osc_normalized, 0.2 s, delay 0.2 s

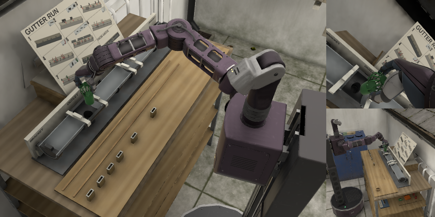R 643 -147 200, 0 0 -100, 98 -22 0, 47, tips 12 8 104, 20 68 105, 5 68 105, -8 35 47, -18 35 43. Base. Camera 123 631 1116, 18 -63 -75, -96 -29 2

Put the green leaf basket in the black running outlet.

[0.009, 0.011, -0.077, 0.000, 0.000, 0.000, 0.21, 0.000, 0.000, 0.000, 0.006, 0.006, -0.001, 0.000, 0.000, 0.000, 0.001, 0.008, -0.001, 0.000, 0.000, 0.000, 0.000, 0.000, 0.000]
